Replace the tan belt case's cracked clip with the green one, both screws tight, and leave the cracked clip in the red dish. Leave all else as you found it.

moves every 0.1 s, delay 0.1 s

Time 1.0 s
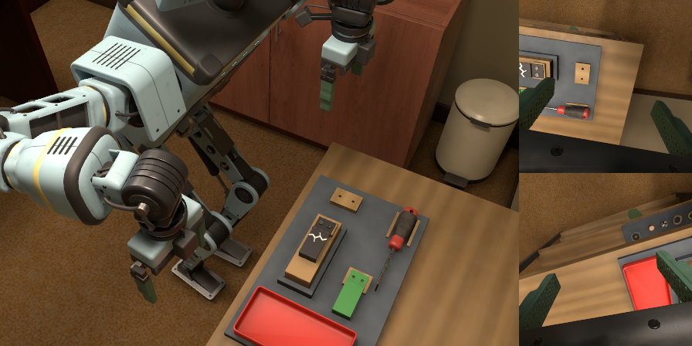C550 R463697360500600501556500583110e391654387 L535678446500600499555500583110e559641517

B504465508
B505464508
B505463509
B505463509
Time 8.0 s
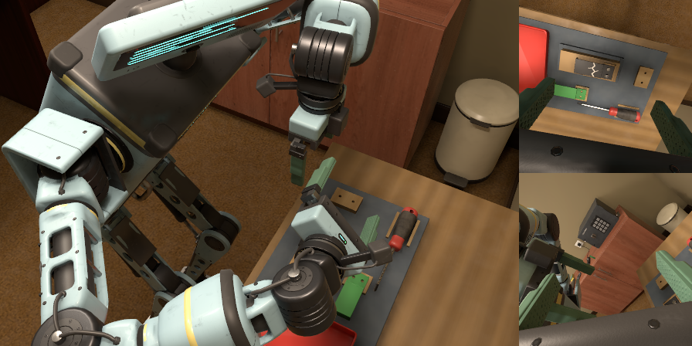C550 R532672382536522591562567459110e437680321 L520678405500600500548500588110e537641478

R500537490468490496500
R500534485470490497500
R499530482471490499500
R498526479472490501500
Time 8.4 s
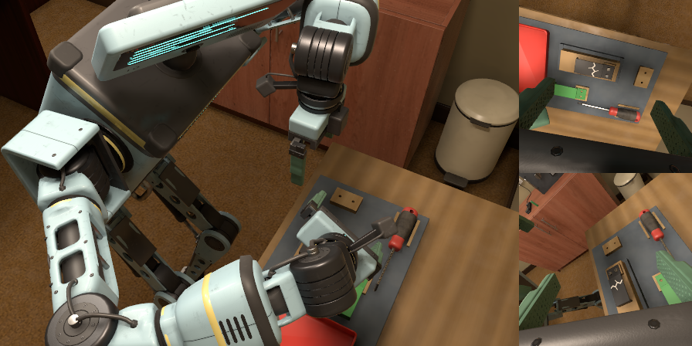C550 R532688378526559576574538445110e443674324 L520678405500600500548500588110e537640478

R497521477474491502500
R496517476476492503500
R496513476477493503500
R496509476478494504500
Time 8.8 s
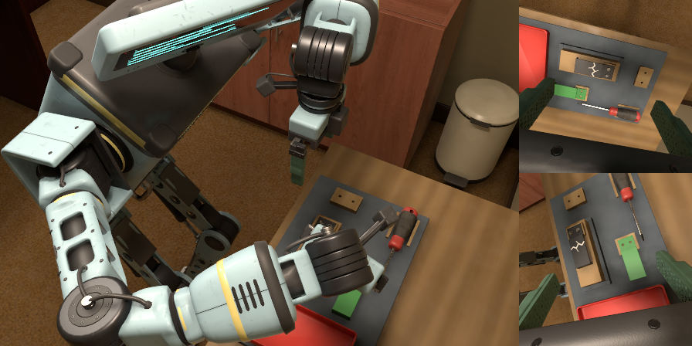C550 R531697369517583554581519445110e448668327 L520678405500600500548500588110e537640478

R496505476480495505500
R496503478482496505500
R496501479484497504500
R496499482486497503500
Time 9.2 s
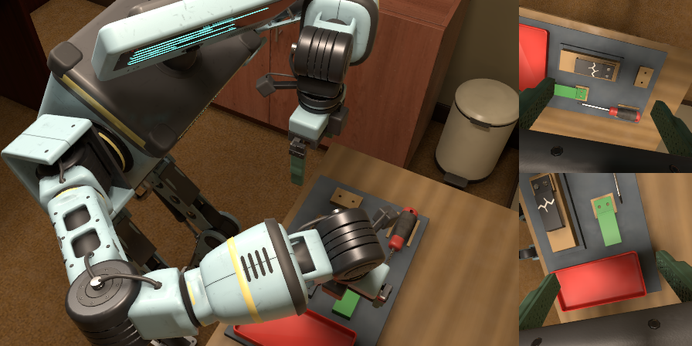C550 R529701357507597524586506449110e451663330 L520678405500600500548500588110e537640478

R496498485488498503500
R497497487491498503500
R497498489493499503500
R498498492494499502500
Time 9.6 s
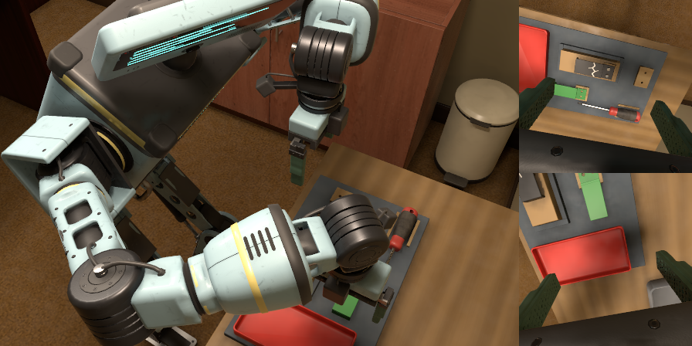C550 R528700350502600506587501451110e452660331 L520678405500600500548500588110e537640478

R499498496496499501500
R500499498
hold
hold
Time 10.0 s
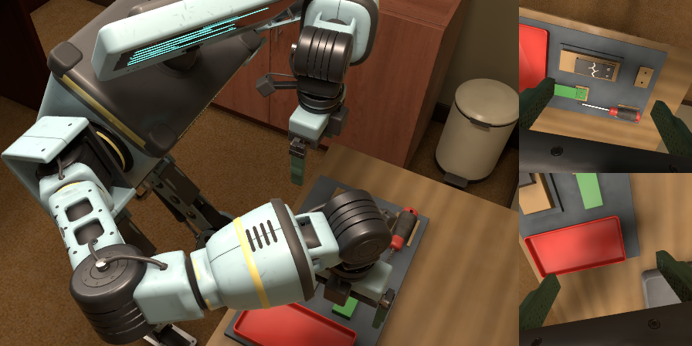C550 R527699348500600500588500452110e452659332 L520678405500600500548500588110e537640478

hold
R504503507500500500460 L504497505496500502460
R510507514500500500460 L509494511492500504460
R520512526500500500460 L518489520487500508460
R527517534500500500472 L523485527482500511470
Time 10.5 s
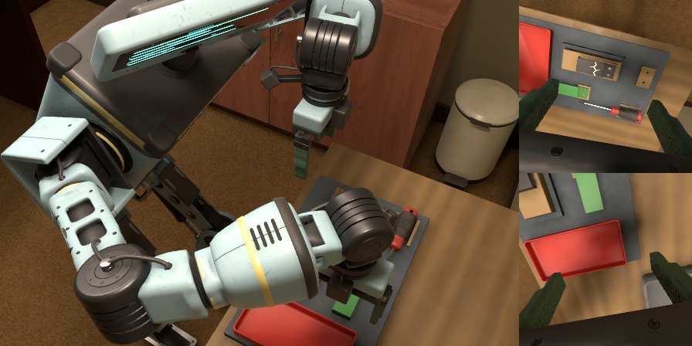C550 R529701350500600500588500452090e455659333 L521677407498600494548507588094e541641483

R530520539 L527483532478500513500
R531520541 L528481533477500513500e523527568
R531520542500501500500 L527480532477500513500e516529563
R531521542 L525481529479501512500e510530554
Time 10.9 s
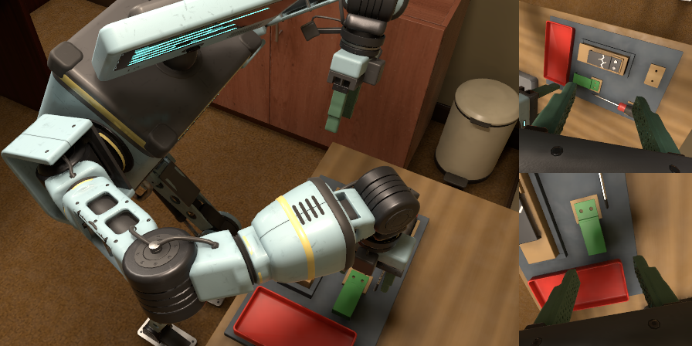C550 R541709366500600500588500452062e468662341 L532670420481591464543541580064e552651510

R531521541500500500500 L519486522485501509500
R531521541 L512490514490500506500
R530519539 L505495506495500503500
R527519536 L502499502
